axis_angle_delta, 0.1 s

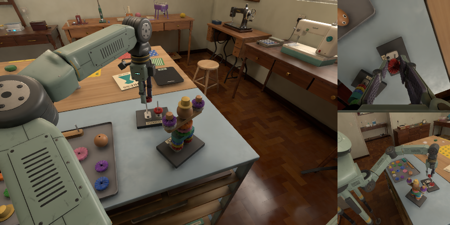R 747 -213 973, 0 0 -100, 76 -65 0, 29. Base. Camera 231 -41 1338, 67 -37 -64, -48 -88 0

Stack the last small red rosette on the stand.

position: 0.6 0.3 -0.6; rotation: 0.54 -0.83 -0.14 0.1; gripper: 2.5
base: 0.0 0.0 0.0
